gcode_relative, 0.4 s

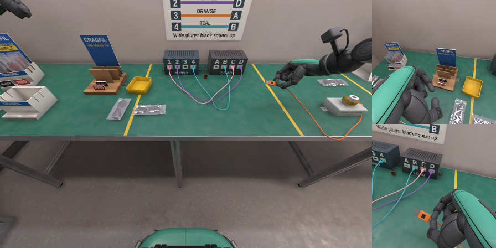R 633 -344 101, 4 47 -88, 99 -10 -1, 0, tips 18 39 107, 20 50 109, 7 45 63, -10 43 56, -22 42 51. L 547 328 322, 26 -33 -91, -78 -63 1, 4, tips 17 -33 107, 18 -61 107, 6 -43 74, -10 -40 66, -22 -39 59. Base. Head 0 35. Camera 192 -1 390, 65 0 -76, 0 -100 0

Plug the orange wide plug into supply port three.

T2 G91 G1 X0.0 Y0.0 Z0.0 A0.0 B0.0 C0.0 S4.4
M100 (base) 5.0 12.2 0.0
